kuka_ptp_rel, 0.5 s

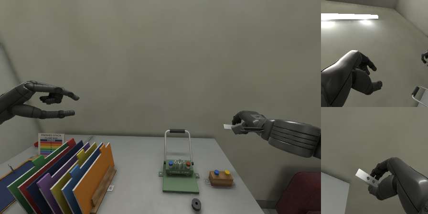R joints 141 65 -120 117 -143 60 -100, 601 -326 236, 57 -11 -81, 80 -15 58, 17, tips 14 31 124, 24 63 125, 5 63 125, -10 43 56, -22 42 51. L joints 47 76 0 112 141 -35 -41, 462 261 391, 57 -71 -42, -20 38 -91, 18, tips 15 -24 125, 15 -69 126, 6 -44 74, -10 -40 66, -22 -39 60. Torso joints 170. Base. Camera 184 3 490, 94 2 -35, 2 -100 0

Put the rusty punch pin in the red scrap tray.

R: PTP_REL {A1 -0.04, A2 0.05, A3 -0.05, A4 0.07, A5 -0.09, A6 0.00, A7 0.07}
R: GRIP(2.5)
L: PTP_REL {A1 33.02, A2 -9.73, A3 -28.11, A4 -1.60, A5 -21.00, A6 -5.39, A7 38.07}
